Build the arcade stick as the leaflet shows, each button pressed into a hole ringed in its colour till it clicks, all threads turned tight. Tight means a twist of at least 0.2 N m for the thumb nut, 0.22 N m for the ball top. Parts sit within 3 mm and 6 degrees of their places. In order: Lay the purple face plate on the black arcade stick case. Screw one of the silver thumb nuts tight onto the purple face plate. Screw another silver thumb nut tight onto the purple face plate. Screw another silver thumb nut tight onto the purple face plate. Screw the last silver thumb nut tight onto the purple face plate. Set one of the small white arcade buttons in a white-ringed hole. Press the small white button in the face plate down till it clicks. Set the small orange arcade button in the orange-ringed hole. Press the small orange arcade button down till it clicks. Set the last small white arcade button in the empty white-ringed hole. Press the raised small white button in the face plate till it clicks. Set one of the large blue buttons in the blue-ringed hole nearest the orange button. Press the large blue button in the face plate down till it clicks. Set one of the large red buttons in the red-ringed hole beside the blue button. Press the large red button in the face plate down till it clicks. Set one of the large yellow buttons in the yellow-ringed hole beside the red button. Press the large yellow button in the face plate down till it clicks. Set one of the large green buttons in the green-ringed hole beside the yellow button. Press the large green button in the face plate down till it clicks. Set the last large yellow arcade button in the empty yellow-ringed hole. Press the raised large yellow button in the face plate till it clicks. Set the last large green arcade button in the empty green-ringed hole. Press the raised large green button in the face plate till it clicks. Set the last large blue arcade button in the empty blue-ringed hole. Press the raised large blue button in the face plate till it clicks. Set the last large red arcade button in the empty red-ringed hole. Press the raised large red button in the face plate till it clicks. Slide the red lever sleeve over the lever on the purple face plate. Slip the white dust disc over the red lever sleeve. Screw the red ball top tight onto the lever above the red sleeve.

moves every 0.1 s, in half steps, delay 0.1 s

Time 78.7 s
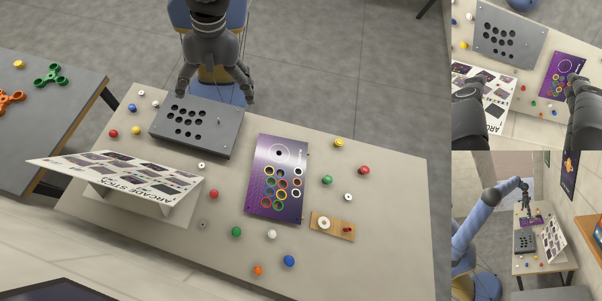C566 R495605336501600500600499496152t500408677i515590678m485590678e417508419

R503498503
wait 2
R502498501e501500492
Re500498489
Re499496488
R503500503e497496488
Re498492486
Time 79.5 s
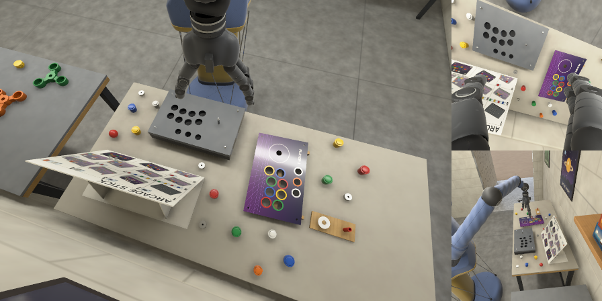C566 R495605336501600500600499496152t500408677i515590678m485590678e416506417

Re496492485
Re496490485
Re495488482
R501500503e495486482
Re494486480
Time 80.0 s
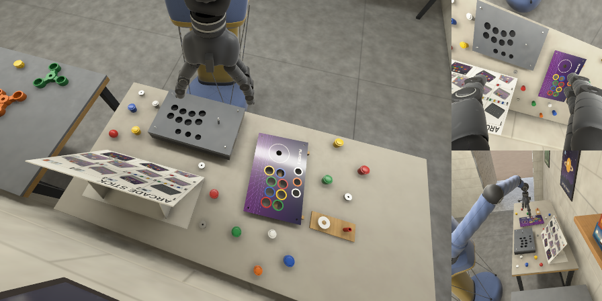C566 R495605336501600500600499496152t500408677i515590678m485590678e415502414

Re494486480
Re494484480
Re494484480
Re494484480
Re496484480
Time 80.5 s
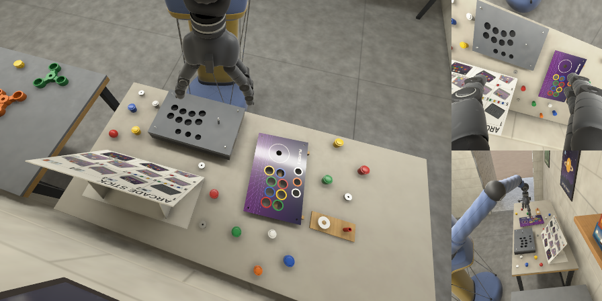C566 R495605336501600500600499496152t500408677i515590678m485590678e412496410

Re496484479
Re496484479
Re496484479
Re498484479
Re498484479
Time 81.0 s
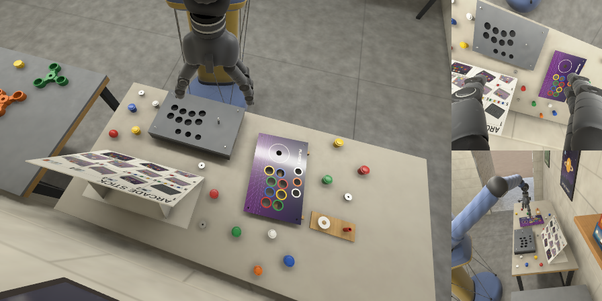C566 R495605336501600500600499496152t500408677i515590678m485590678e411491406

R503496503e499484482
Re499486482
Re499486482
Re499484482
Re502486481
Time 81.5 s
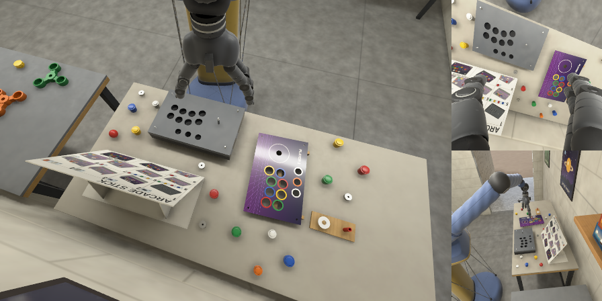C566 R495605336501600500600499496152t500408677i515590678m485590678e410485402

Re502486481
Re501486483
Re501486483
Re503488484
Re502488486
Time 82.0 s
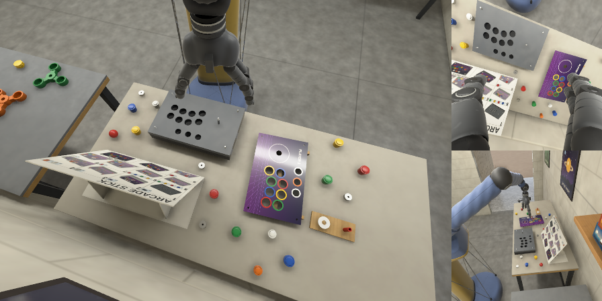C566 R495605336501600500600499496152t500408677i515590678m485590678e410480398

R503496503e503492488
Re502496490
Re502498490
hold
Re503498493
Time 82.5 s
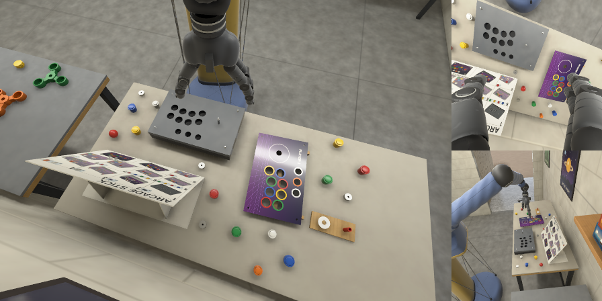C566 R495605336501600500600499496152t500408677i515590678m485590678e410478397

R501496503
hold
hold
hold
hold
hold
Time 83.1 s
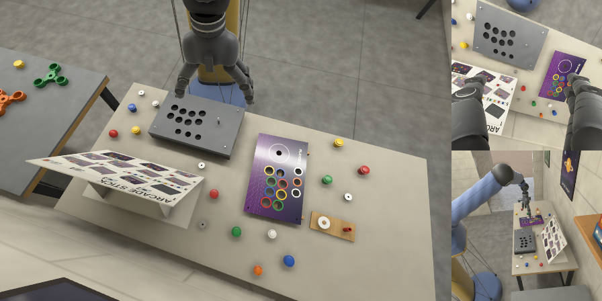C566 R495605336501600500600499496152t500408677i515590678m485590678e410477396

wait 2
R501498503 B500501500
hold
R500498504 B501502499
B501502499
R498496504 B501503499
B500503499
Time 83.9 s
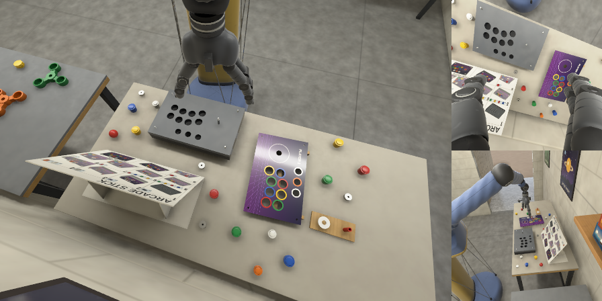C566 R495605336501600500600499496152t500408677i515590678m485590678e410477396

R500496504 B501503499
R499498506500498500500 B501504499
R496498505 B501504499
R496498505 B501504499
R496496505 B501505499
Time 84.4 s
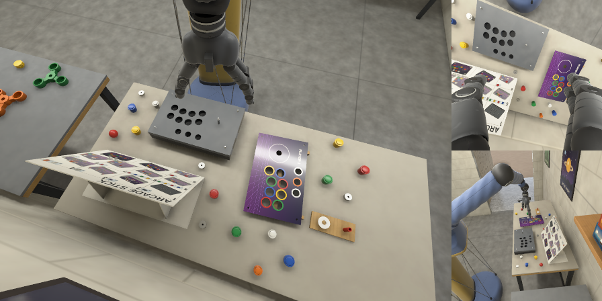C566 R495605336501600500600499496152t500408677i515590678m485590678e410477396

R496496505 B501506498
R497496507 B501506498
R497498507 B502506498
R495498506499498502500 B502506498
R495498506 B502506498
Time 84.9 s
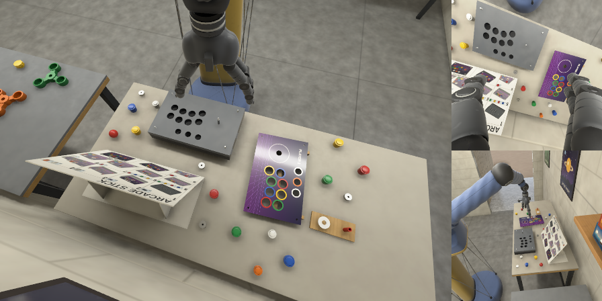C566 R495605336501600500600499496152t500408677i515590678m485590678e411476396

R495498506 B501507498
R495496506 B502507498
R494496508 B502508498
R492496507500498500500 B502508498
R492500507 B502508497
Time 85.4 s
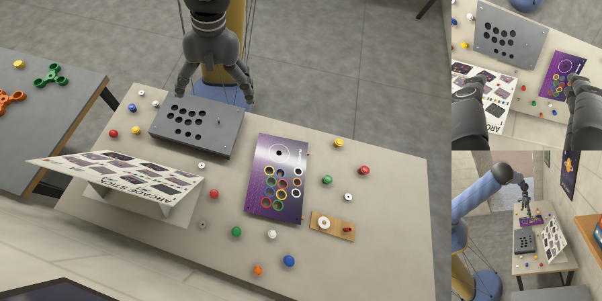C566 R495605336500600499600500496152t500408677i515590678m485590678e411476396

R492498507 B502509497
R492498507 B502509497
R492496507500498500500 B502509497
R491496509 B503510497
R490498509 B503511497
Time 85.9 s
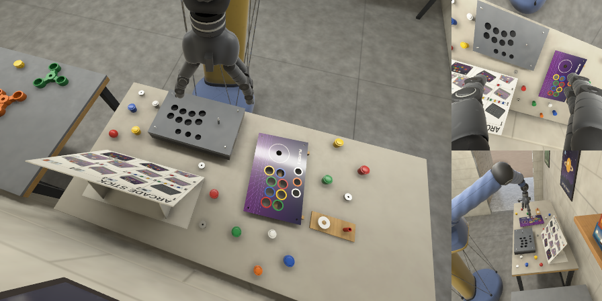C566 R495605336501600499600499496152t500408677i515590678m485590678e411475396

R492498507 B502510497
R491498509 B502510497
R491496511500498500500 B503511497
R489498510 B503512497
R490498509e493496501 B503512497
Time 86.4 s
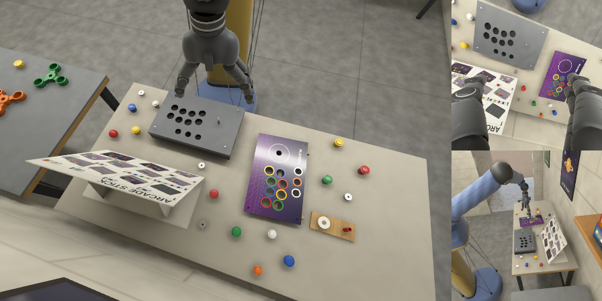C566 R495605336501600499600499496152t500408677i515590678m485590678e412475396

R489498510500498500500 B503512496
R489498510 B503512496
R489498510 B503512496
R487496510500498500500 B503513496
R489496510 B503513496
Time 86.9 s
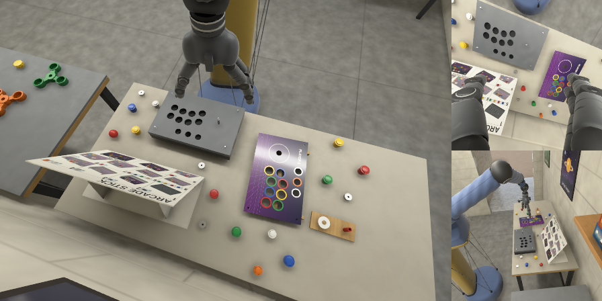C566 R495605336501600499600499496152t500408677i515590678m485590678e413473397

R489498510 B503514496
R489498510 B504514496
R487498510499498502500 B504514496
R487496510 B503514496
R486496511500498500500 B503514496
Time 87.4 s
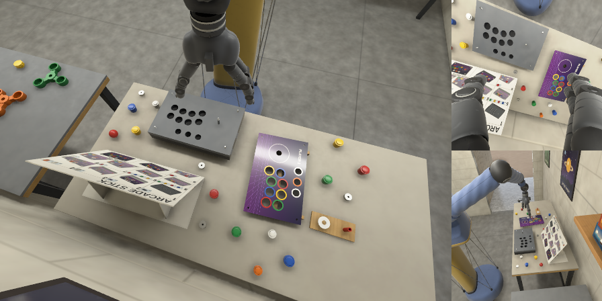C566 R495605336500600499600500496152t500408677i515590678m485590678e414473397

R487496514 B504514496
R485498513500498500500 B504515495
R484498511 B504515495
R486498511502498501500 B504515496
R486498511e489498506 B504516496
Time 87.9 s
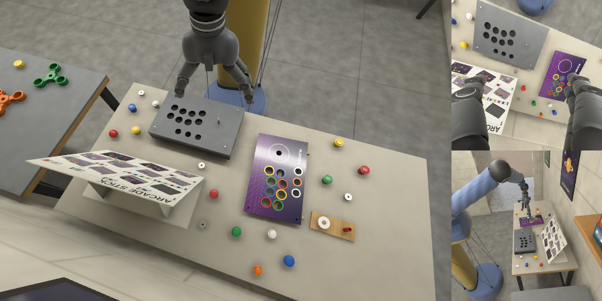C566 R495605336501600499600499496152t500408677i515590678m485590678e415472398

R486498511500498500500 B503516495
R484496512 B504516495
R483496514500498500500 B504516495
R484498512 B504516495
R484500512500498500500 B504516495
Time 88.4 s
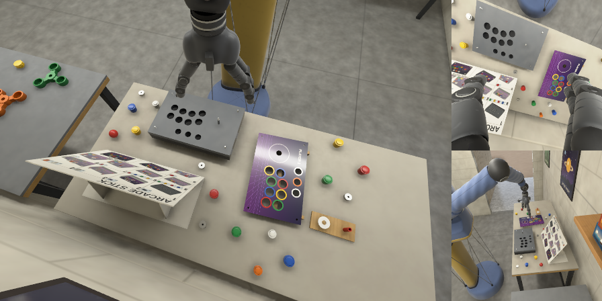C566 R495605336501600499600499496152t500408677i515590678m485590678e416471400

R484498511 B504516495
R484498512499498502500 B504517495
R485496513 B504517495
R485496513502496501500 B504517495
R484496512e485498509 B504517495
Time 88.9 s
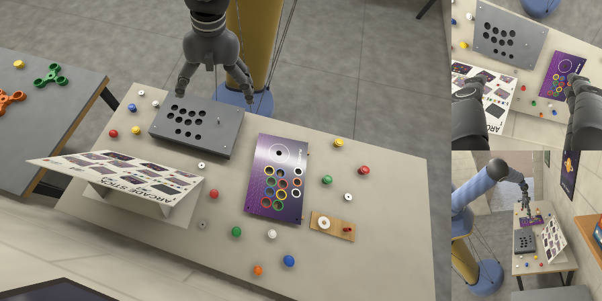C566 R495605336500600499600500495152t500408677i515590678m485590678e418471401

R482498512500498500500e484496511 B505517495
R484498512 B505517495
R483498514500498500500 B504518494
R483498514 B504518494
R483496514500498500500 B505518495
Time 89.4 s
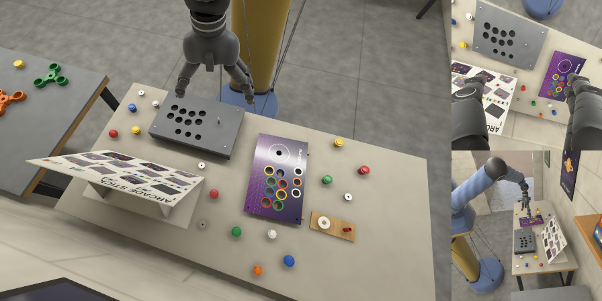C566 R495605336501600499600499496152t500408677i515590678m485590678e420470403

R484498512 B505518495
R482498512499498502500 B504518495
R482498512 B504517495
R483496514500498500500 B504517495
R483496514502496501500 B505518494
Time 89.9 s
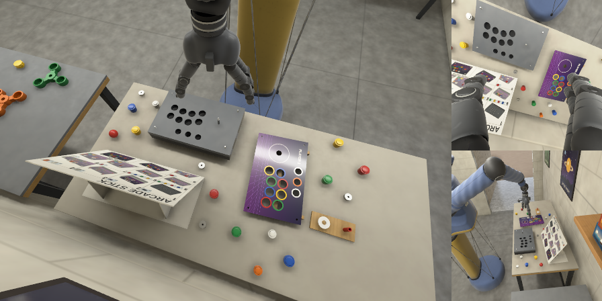C566 R495605336500600499600500495152t500408677i515590678m485590678e422470404

R483496514 B505519494
R484498511500498500500e486498511 B504518494
R484498512 B504518495
R482496516500498500500 B505518495
R483498514 B505518495
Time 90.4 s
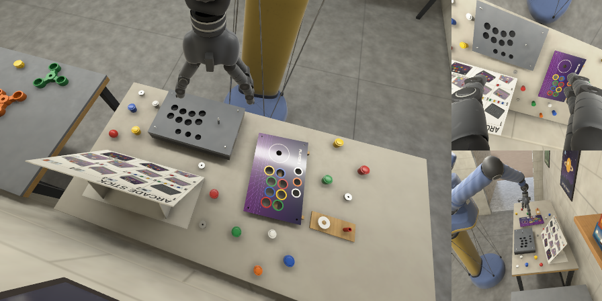C566 R495605336501600499600499496152t500408677i515590678m485590678e425469406

R482498512500498500500 B504518494
R482498512 B504518494
R483496514500498500500 B505518495
R485496515 B505518495
R484498512499498502500 B504518494
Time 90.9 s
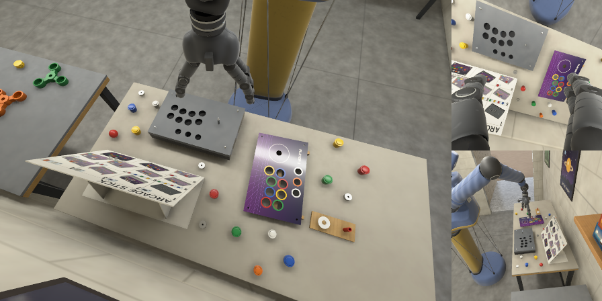C566 R495605336501600499600499496152t500408677i515590678m485590678e427469408

R484498512499496502500 B504518495
R481496513e488500512 B505518495
R484496512502498501500e488500512 B505518495
R484498512e485502513 B504518494
R484500512500498500500e483504514 B504518494
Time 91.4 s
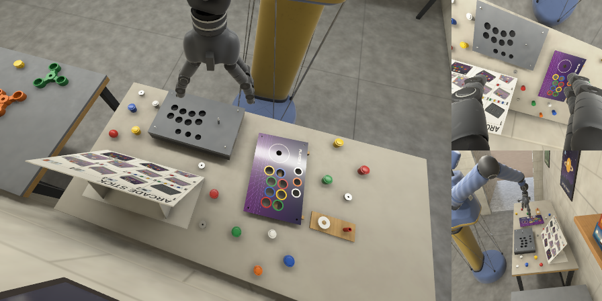C566 R495605336500600499600500496152t500408677i515590678m485590678e430469410

R483496514 B504517495
R483496514500498500500 B504517495
R484498512 B504518495
R484498511500498500500 B505518495
R484498511 B505517495
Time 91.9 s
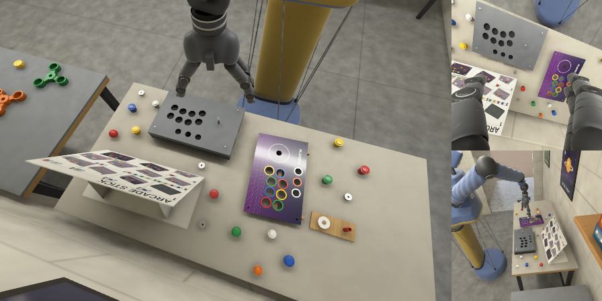C566 R495605336501600499600499495152t500408677i515590678m485590678e434469413

R483496510500498500500 B504517495
R482496512500496500500 B504517495
R485496515 B504517494
R485498513 B504517495
R486498511501498503500e493500510 B504517495
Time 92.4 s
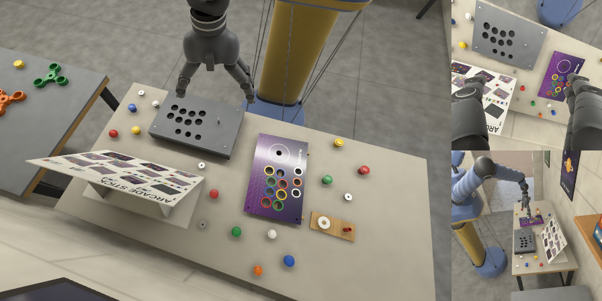C566 R495605336501600499600499496152t500408677i515590678m485590678e436470416

R486498511e495496511 B504516495
R486498511500498500500 B504516495
R484496512500498500500 B504516495
R484496512500498500500 B504516495
R486496511 B504515495
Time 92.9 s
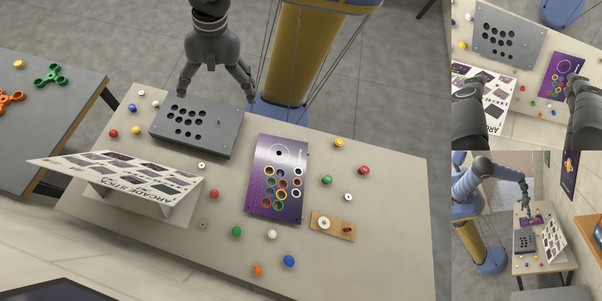C566 R495605336501600499600499496152t500408677i515590678m485590678e440469418

R487498510500498500500 B504515496
R484498511 B504516496
R486498511 B504515495
R488496512499498502500 B504515495
R486496511 B504515496
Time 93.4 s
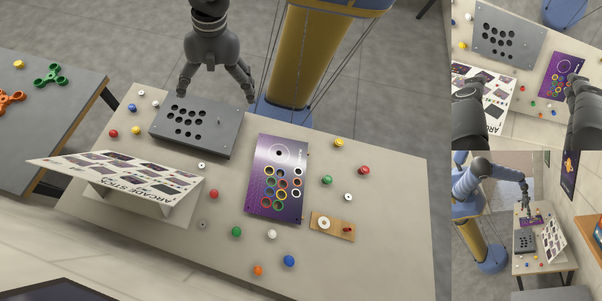C566 R495605336501600499600499495152t500408677i515590678m485590678e443470421

R487498510500498500500 B503514496
R487498510e493502510 B503514496
R486498511502498501500 B503514496
R489496510 B504513496
R490498509 B504513496
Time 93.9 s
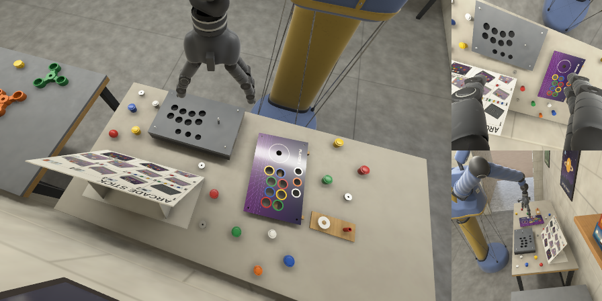C566 R495605336501600500600499496152t500408677i515590678m485590678e447470422

R487498510500498500500 B503513496
R489496510 B503513496
R491494511 B503513496
R491496509 B503512496
R492498507500498500500 B503512496
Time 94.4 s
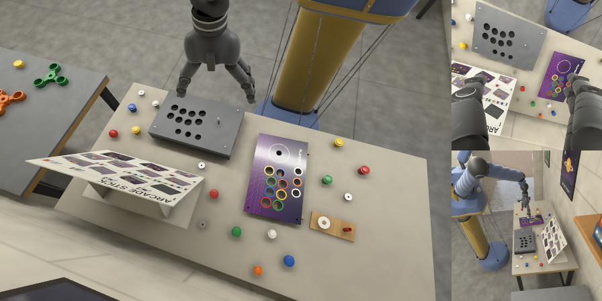C566 R495605336501600500600499496152t500408677i515590678m485590678e450470424

R490498509 B503512497
R490498509 B503511497
R492498507 B503510497
R490498509499498502500 B502511497
R492498507 B502511497
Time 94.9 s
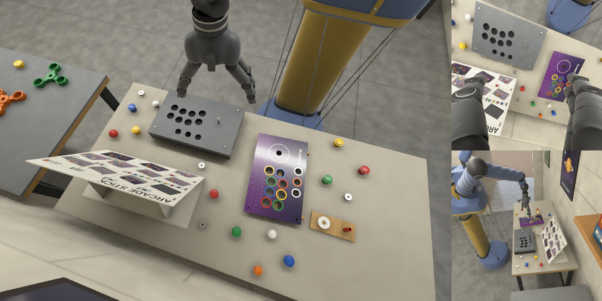C566 R495605336501600500600499495152t500408677i515590678m485590678e453471426

R494496508 B503510497
R492496507e496502509 B503509497
R490498507500498500500e496502509 B502509497
R493496506e497502507 B502509497
R495496506 B502509497
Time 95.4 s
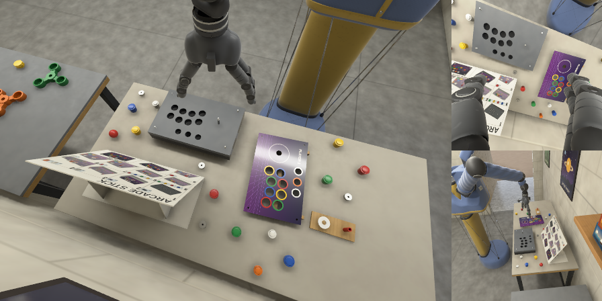C566 R495605336500600499600500496152t500408677i515590678m485590678e456471427

R495496506 B502508497
R495498506 B502508498
R495496506 B502508498
R495498506500498500500 B502507498
R495498506 B502507498
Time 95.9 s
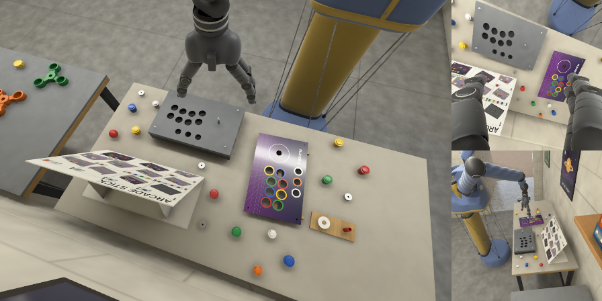C566 R496605336500600499600500495152t500408677i515590678m485590678e458472428

R495498506 B501507498
R496496505 B501506498
R498496505 B502506498
R498498505 B502506498
R498498504 B501505498
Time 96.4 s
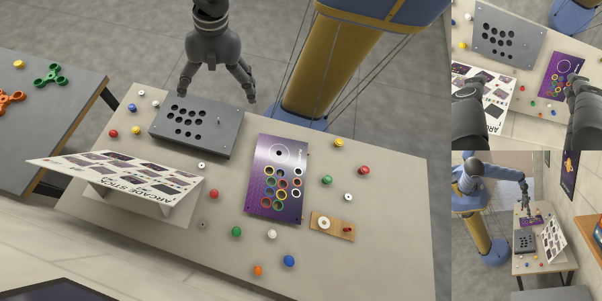C566 R496605336501600499600499495152t500408677i515590678m485590678e460472429

R498496504 B501504499
R498496504500498500500 B501504499
R498498504 B501504499
B501504499
R501496503 B501503499
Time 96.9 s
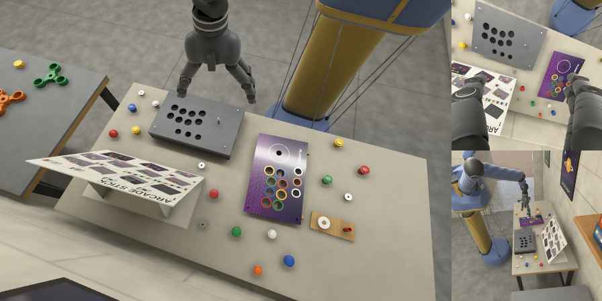C566 R496605336501600499600499496152t500408677i515590678m485590678e461473430

R501496503 B500503499
R498496504
B501502499
R501496503
B500502500
